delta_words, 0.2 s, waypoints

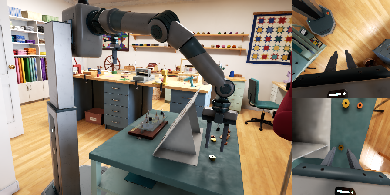R 308 378 710, -1 100 1, 92 1 -40, 48. L -288 103 1713, 0 100 0, -46 0 89, 31. Base. Camera 442, 1 24 97, 100 -4 0

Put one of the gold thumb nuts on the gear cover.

R down 14 tipaway 0 L right 0 B500500500
